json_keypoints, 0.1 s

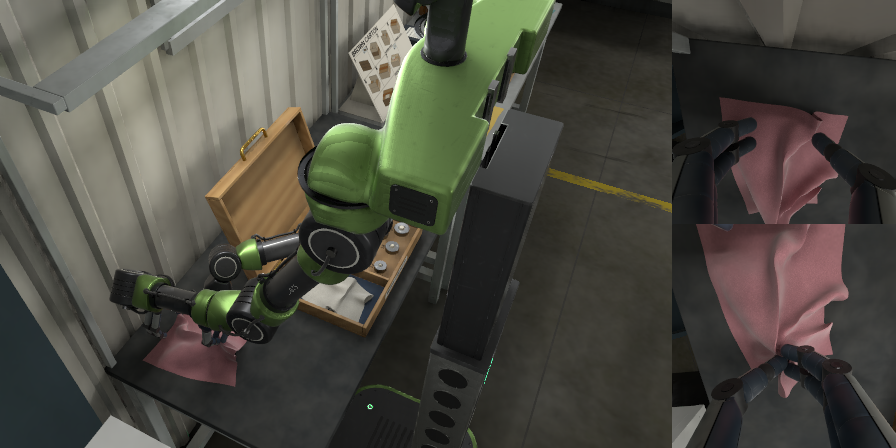R 451 189 82, 4 1 -100, 0 -100 -1, 0, tips 0 -5 145, 12 5 147, -12 6 147. L 602 193 67, 0 0 -100, 0 -100 0, 60, tips 0 39 146, 12 -37 147, -12 -38 147. Base. Camera -180 788 1357, 31 -62 -73, -89 -45 0
{"right": {"points": [446.1, 187.9, 201.8, 451.2, 198.6, 82.0, 451.2, 178.6, 81.9], "thumb": [0.0, -5.0, 145.4], "index": [11.5, 5.1, 147.3], "middle": [-11.5, 6.3, 147.0]}, "left": {"points": [601.7, 193.4, 187.0, 602.0, 153.3, 67.1, 601.9, 233.0, 67.0], "thumb": [0.0, 39.3, 145.7], "index": [11.5, -37.4, 146.8], "middle": [-11.5, -37.6, 146.7]}, "base": [0.0, 0.0, 0.000]}

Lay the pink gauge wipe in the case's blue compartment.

{"right": {"points": [435.9, 187.6, 216.4, 443.1, 198.2, 96.6, 443.2, 178.2, 96.5], "thumb": [0.0, 15.9, 133.5], "index": [11.5, -13.1, 138.2], "middle": [-11.5, -12.8, 137.7]}, "left": {"points": [601.6, 193.3, 187.1, 602.0, 153.0, 67.2, 601.9, 233.1, 67.1], "thumb": [0.0, 39.1, 146.0], "index": [11.5, -38.1, 146.8], "middle": [-11.5, -37.8, 146.7]}}
